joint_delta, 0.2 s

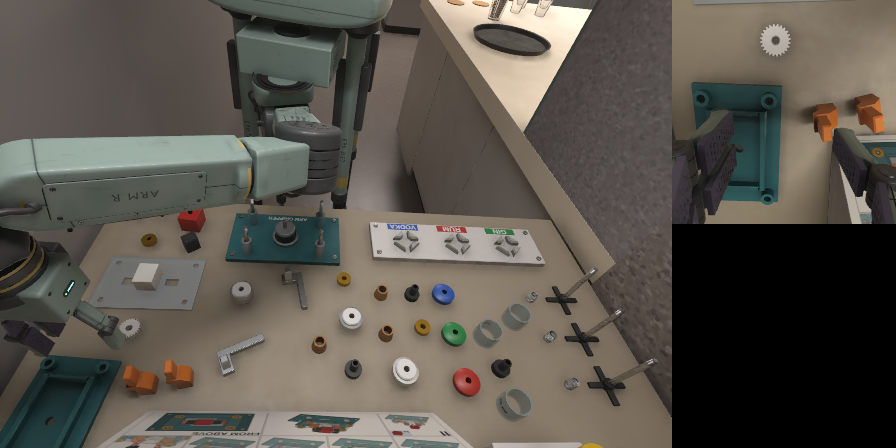R joints -29 112 82 70 71 105 -56, 796 -96 130, -2 0 -100, -18 98 0, 71. Torso joints 578. Base. Camera 929 219 571, -68 -6 -73, -19 98 9

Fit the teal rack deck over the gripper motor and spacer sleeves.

R602479545357542490572509 B500500500
